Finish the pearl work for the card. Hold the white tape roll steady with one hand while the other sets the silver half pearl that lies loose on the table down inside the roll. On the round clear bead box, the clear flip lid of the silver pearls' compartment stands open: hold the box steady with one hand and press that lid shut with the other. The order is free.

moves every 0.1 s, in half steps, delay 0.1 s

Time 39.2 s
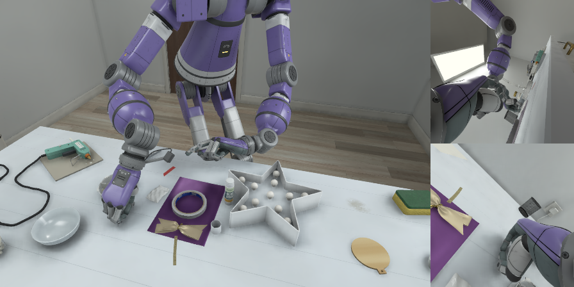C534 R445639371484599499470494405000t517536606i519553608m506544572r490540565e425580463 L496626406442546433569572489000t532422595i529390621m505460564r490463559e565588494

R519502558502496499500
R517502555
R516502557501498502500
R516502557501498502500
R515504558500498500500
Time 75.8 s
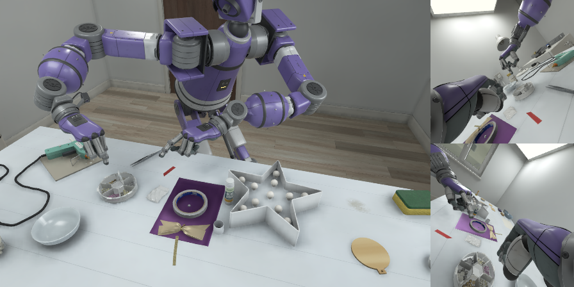C534 R429610391527594479574466442000t521544580i517548625m506543575r490540566e399556484 L477622409455581462562559552000t532422595i529391621m505460564r490463559e584597466

R502508499500492500500 L482510501
R502514499500484500500e499522482 L462518501
R501522497501476502500e499536470 L443526500
R502526496501470502500e501540461 L430530503e430540505
R502528496501468502500e504534454 L426530503502500499500e421540510
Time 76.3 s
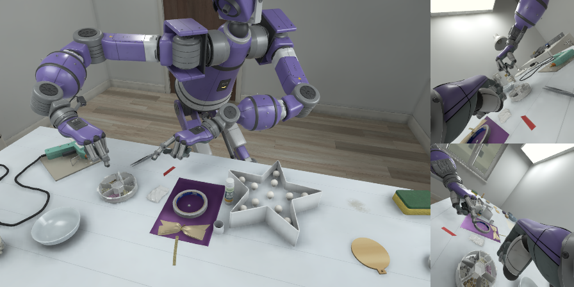C534 R430613391529594483582466453000t521544580i517548625m506543575r490540566e399563478 L468627409455581462562558552000t532422595i529391621m505460564r490463559e573603466

R502530499501468502500e506522453 L428532502e423530509
R503530498501468502500 L436530501e432526513
R503528498502468503500 L449524503e441526517
R503528498502468503500 L467520503e460520515
R502526496501470502500 L485520502
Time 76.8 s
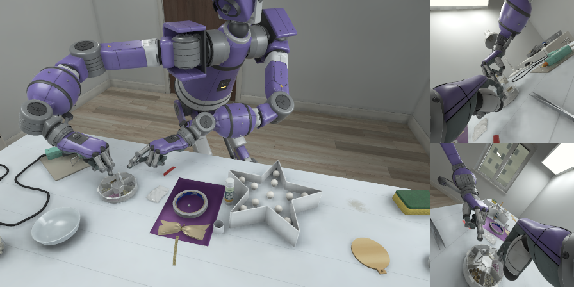C534 R431622391531595494593468483000t521544580i517548625m506543575r490540566e401566464 L450635409456582463562558553000t532422595i529391621m505460564r490463559e556610470

R502524496501474502500 L494522501
R503518498501480502500 L497522499
R508506502 L500518500
R512494505 L500512500
R517490509500500500500 L500506500
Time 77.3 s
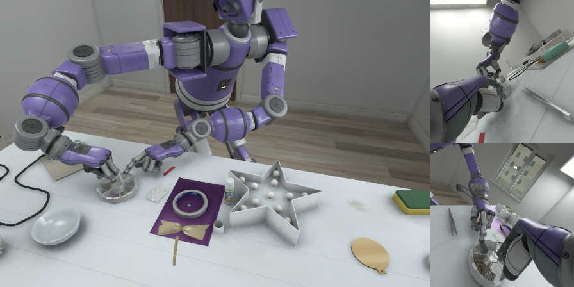C534 R432625391531595499595469497000t521544580i517548625m506543575r490540566e403567458 L449640409455582463562558553000t532422595i529390621m505460564r490463559e554612472

R521490509
R524494510 Li500501501
R525498511
R526504513
R525510511
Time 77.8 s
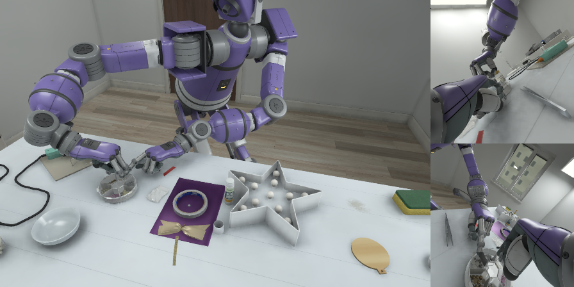C534 R438624394531595499595469497000t521544580i517548624m506543575r490540566e402566461 L449640409455581463562558553000t532422595i529389621m505460564r490463559e554612472

R521518509
R518522508 Li500502501
R515520506
R509520504
R503516501
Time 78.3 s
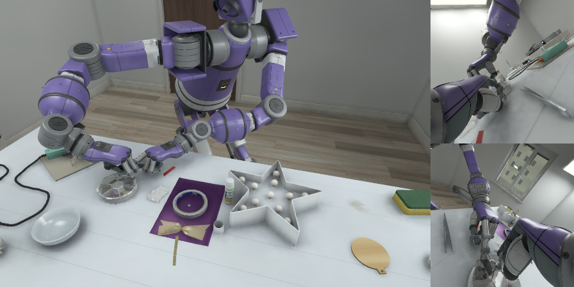C534 R443628396531595499595469497000t521544580i517547624m506543575r490540566e402567462 L449640409455581463562558553000t532422595i529389621m505460564r490463559e554612472

R500516500
R500514500 Li501502500
R500516500
Ri500501500
Ri500502501 Li500503501
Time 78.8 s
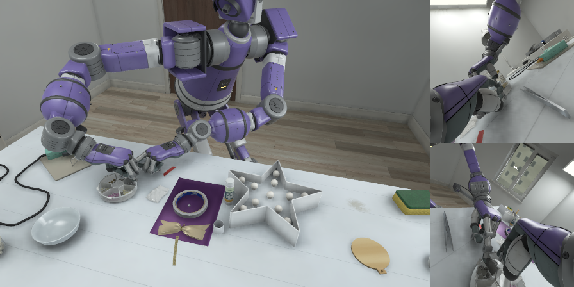C534 R444630396532595499595468497000t521544580i517547624m506543575r490540566e402567461 L449640410455581463562558553000t532422595i529389621m505460564r490463559e554612472

hold
hold
R500504500
R500490500i499500500
R500470500 L500490500
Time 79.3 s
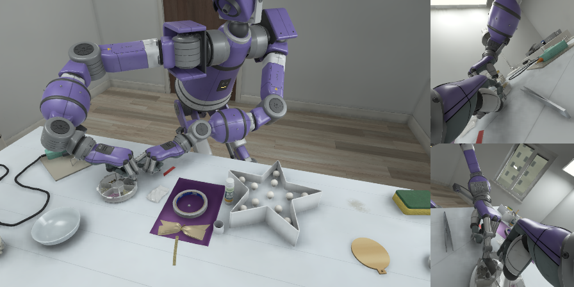C534 R444629396531595499595469497000t521544580i517548625m506543575r490540566e402566462 L449640409455581463562558553000t532422595i529390621m505460564r490463559e554612472

R497452499 L503478501
R492446498500506500500 L500466500
R485442497499514498500e492500527 L503458501i500499500
R476440495498520497500e492502534 L516452507i500498500
R471440493500524496500 L533452514
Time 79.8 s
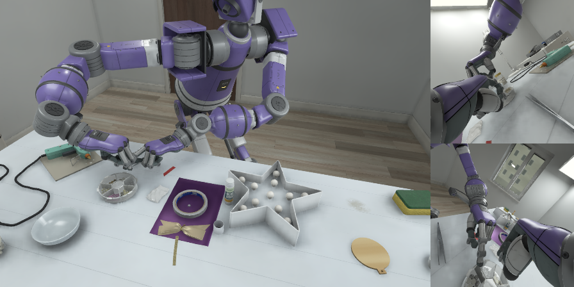C534 R441616396532595496594468490000t521544580i517548625m506543575r490540566e400566468 L450632410456582463562558553000t532422595i529391622m505460564r490463559e557609469

R474448494500522496500 L547452517
R479462496501518497500 L553456521
R490480499 L545462518
R497494499 L533472514e537484493
L517484506
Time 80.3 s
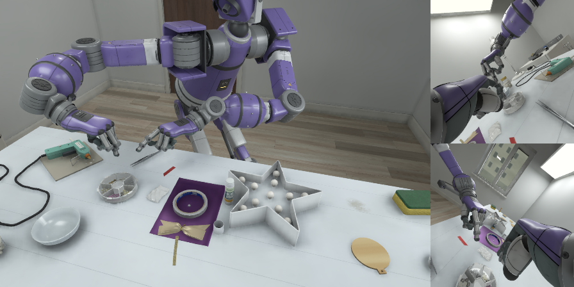C534 R436605394533594492591466476000t521544580i517548625m506543575r490540566e399565473 L462620415455581463562558553000t532422595i529390622m505460564r490463559e571605468

hold
hold
hold
hold
hold
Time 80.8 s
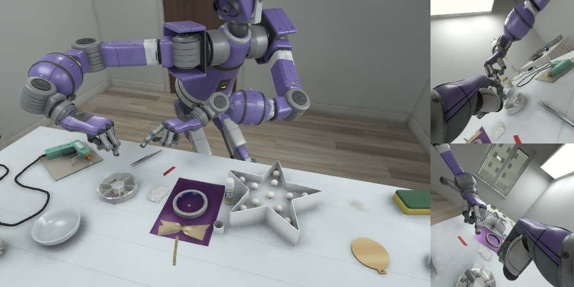C534 R436605394533594492591466476000t521544580i517548625m506543575r490540566e399565473 L463619415456582463562558553000t532422595i529390622m505460564r490463559e571605467

hold
hold
hold
hold
hold
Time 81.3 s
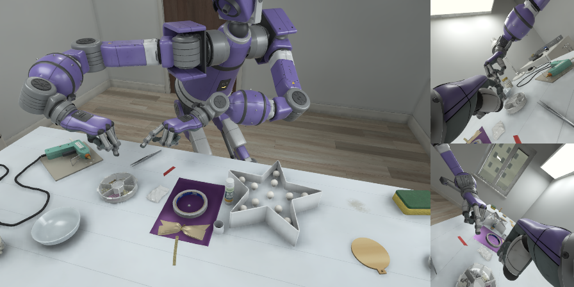C534 R436605394533594492591466476000t521544580i517548625m506543575r490540566e399565473 L463619415456582463562558553000t532422595i529390622m505460564r490463559e571605467

done
